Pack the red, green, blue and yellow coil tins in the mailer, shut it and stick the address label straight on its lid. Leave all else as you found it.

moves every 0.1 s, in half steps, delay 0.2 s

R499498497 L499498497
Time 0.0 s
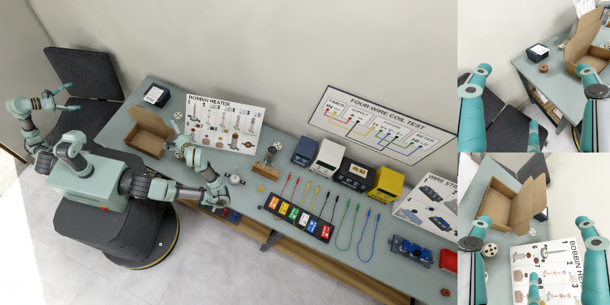C563 R449795424455549575567462564142t500418647i571541647m429541647e503825356 L310805481579541545559469425142t500582647i571459647m429459647e257847432

hold
R497498498
R494496498499498504500
R490494500498498506500e502498501
R484494501498496511500e500494500
R480492501497496512500e503492499
R474492502493496517500e503494502
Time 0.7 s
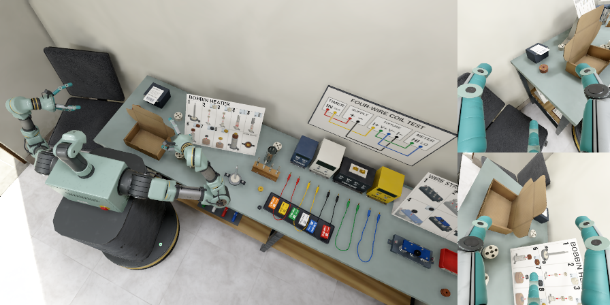C563 R448794424454548574567464565142t500418647i571541647m429541647e503825356 L310805481579541545559469425142t500582647i571459647m429459647e257847432

R472488502494496520500e503492502
R467488502491494523500e503492502
R463486501489492526500e503490502
R458484501486492531500e503490502
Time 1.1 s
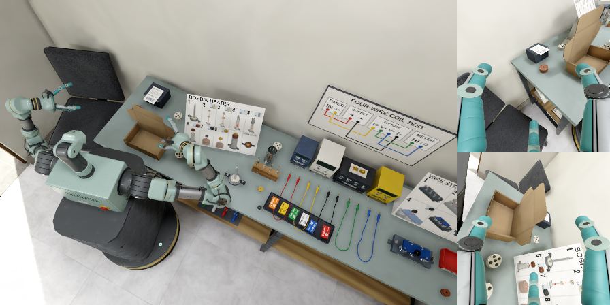C563 R443793425447546571569473568142t500418647i571541647m429541647e503824356 L310805481579541545559469425142t500582647i571459647m429459647e257847432

R456480501482492536500e505490503
R454478500482492541500e503490502
R452474499477492545500e505490503
R451472498474492548500e504488501
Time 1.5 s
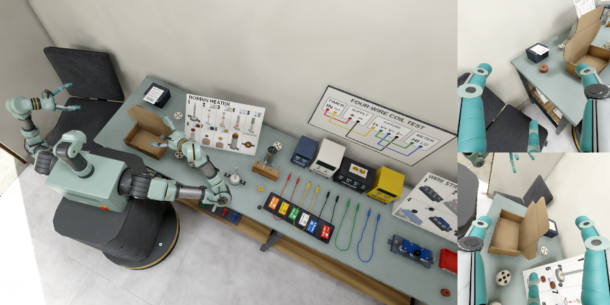C563 R436790425436541565569492572142t500418647i571541647m429541647e504822357 L310805481579541545559469425142t500582647i571459647m429459647e257847431

R451468498469492552500e504488505
R452464499466492557500e503486502
R456460501460494562500e502484504
R459456503453494565500e505484503
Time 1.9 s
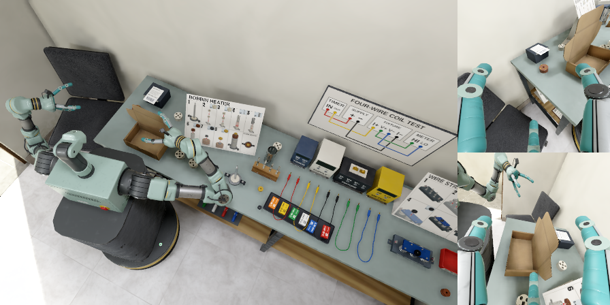C563 R427786425423531556563523574142t500418647i571541647m429541647e505819357 L310805481579541545559469425142t500582647i571459647m429459647e257847432

R466452508448496569500e504484505
R472448512445496574500e503484502
R481446521441498576500e505480496
R491446528436498580500e504482498
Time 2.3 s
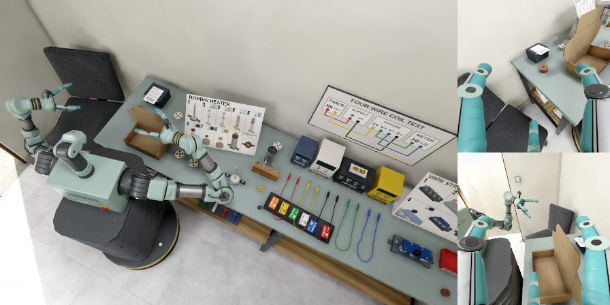C563 R420778426413513547544563564142t500418647i571541647m429541647e506816357 L310805481579541545559469425142t500582647i571459647m429459647e257847432

R501444534432500582500e503484502
R514446543431502583500e503486502
R525446551431504586500e504480498
R538450558430506588500e503482499
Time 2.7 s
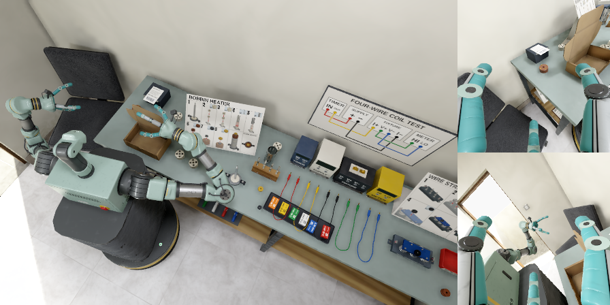C563 R419768431412489546506594533142t500418647i571541647m429541647e507813357 L310805481579541545559469425142t500582647i571459647m429459647e257847431

R551456564432508589500e503482499
R560464565436510587500e503482499
R567472568441514583500
R571484566444518575500
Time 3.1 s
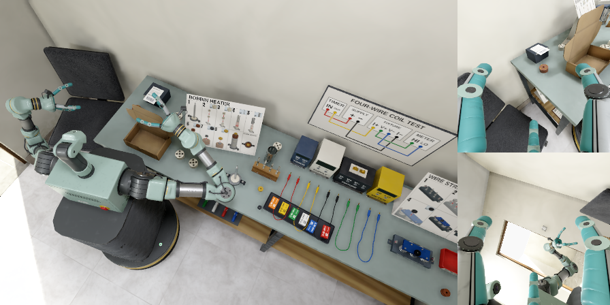C563 R426759441425468557457590494142t500418647i571541647m429541647e507810357 L310805481579541545559469425142t500582647i571459647m429459647e257847431

R572496561447520570500
R571508556448522566500
R570520550448524562500e503482499
R569532545447526556500e502484501
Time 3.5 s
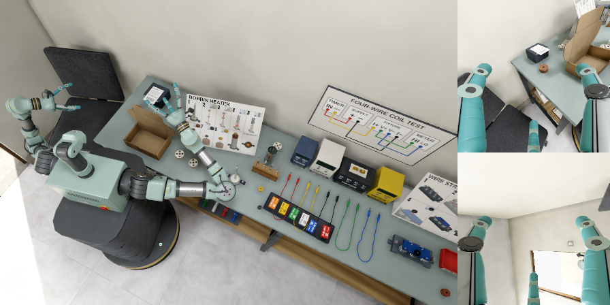C563 R438757453448461576422557475142t500418647i571541647m429541647e508806356 L310805481579541545559469425142t500582647i571459647m429459647e257847431

R568546539445526552500
R567556534443526551500
R565564525441526551500
R566566514439528553500
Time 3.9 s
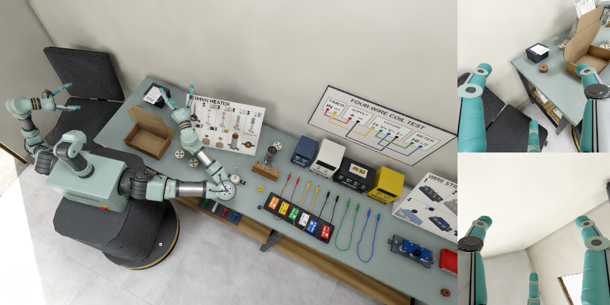C563 R451763462471474592405520476142t500418647i571541647m429541647e508803356 L310805481579541545559469425142t500582647i571459647m429459647e257847431

R569562501441530559500e503464488
R576554489444534564500e505458479
R580540475451538568500e502458472
R581528463459540571500e498462467 Le500500500
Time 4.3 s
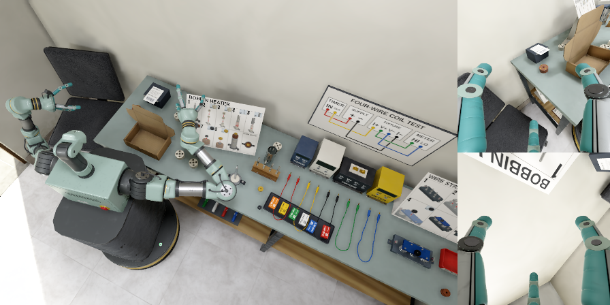C563 R463775465491501600402481491142t500418647i571541647m429541647e509798354 L310805481579541545559469425142t500582647i571459647m429459647e257847431

R578518457466542574500e494470462
R575512450474542574500e494476462
R570508444478544572500e493482461
R563510439480544571500e494486459
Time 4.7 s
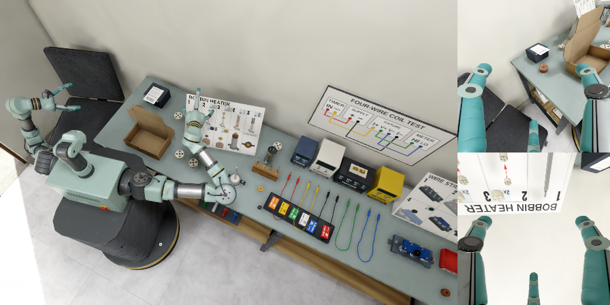C563 R477781459508525597420444521142t500418647i571541647m429541647e508791348 L310805481579541545559469425142t500582647i571459647m429459647e257847431

R557510437484544569500e495490458
R551512436487542569500e493494457
R544514433488540567500e493506461 Le501500503
R536516433489540565500e493510464
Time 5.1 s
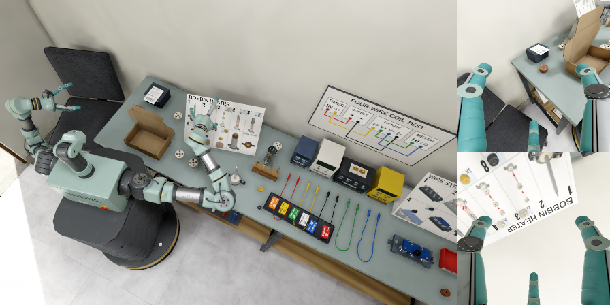C563 R488784449518541590457421544142t500418647i571541647m429541647e507788340 L310805481579541545559469425142t500582647i571459647m429459647e257847431

R530516431491540566500e494516467
R525520432491538566500e494520467
R517518436491534562500e495520472
R511518442492530558500e494522477 Le502500501
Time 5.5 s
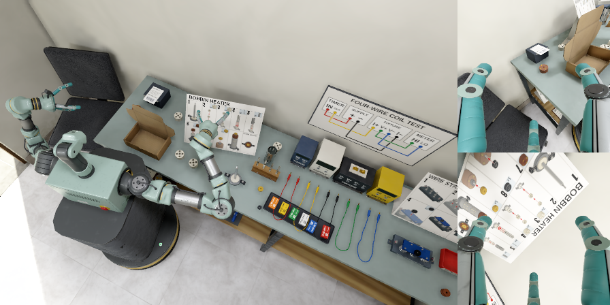C563 R495787438520553582501416554142t500418647i571541647m429541647e506789333 L310805481579541545559469425142t500582647i571459647m429459647e257847432

R506516446492528555500e493522478
R501516450494526552500e494524481 Le503500499
R497516454493524549500e494526484
R494514459494520544500e495528489
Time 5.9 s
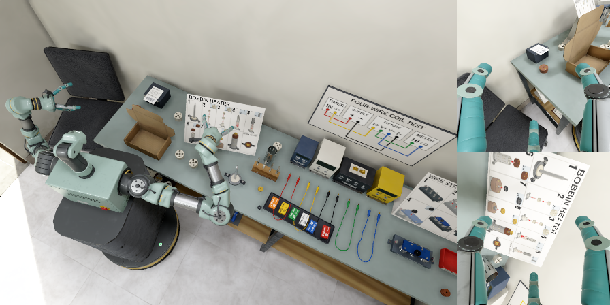C563 R496790428514563577538425554142t500418647i571541647m429541647e504793328 L310805481579541545559469425142t500582647i571459647m429459647e257847432

R492514463493518542500e496524492 L498498499
R491512467496516538500e495522494
R490510469495514535500e496522492
R489508473496512531500e496520495
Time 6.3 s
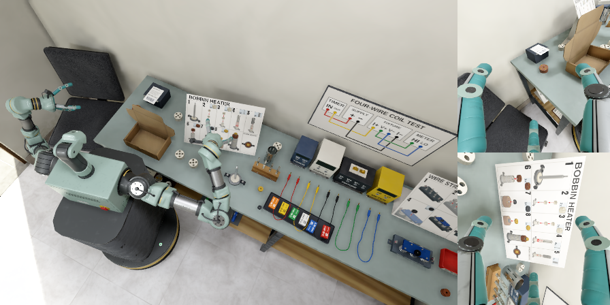C563 R495794421506568573562440550142t500418647i571541647m429541647e503798325 L310805481579541545559469425142t500582647i571459647m429459647e257847432

R490508476495510528500e496516495
R490506479496508524500e497514498
R491504482497506522500e497512501
R491502484498504518500e499514502
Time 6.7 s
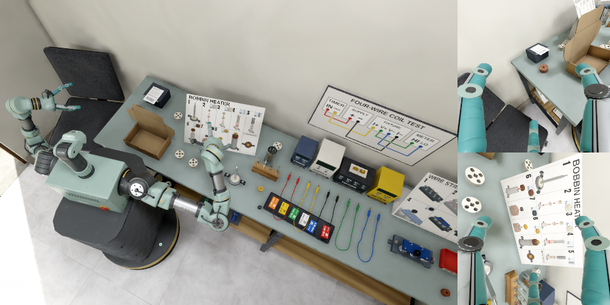C563 R494796417499570571576454546142t500418647i571541647m429541647e502801324 L310805481579541545559469425142t500582647i571459647m429459647e257847432

R493502488498504513500e499510502
R494500491499502509500e500510500
R495500494498502506500
hold
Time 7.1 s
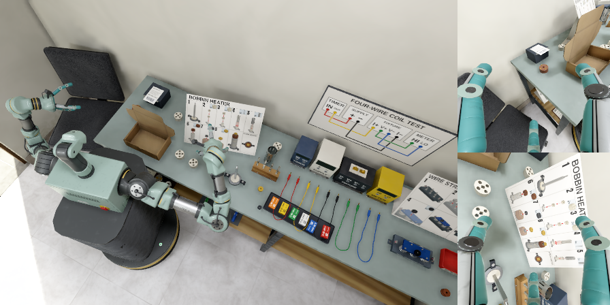C563 R492796415494571571581463545142t500418647i571541647m429541647e502804324 L310805481579541545559469425142t500582647i571459647m429459647e257847432

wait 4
R498496496
R498494496
hold
hold
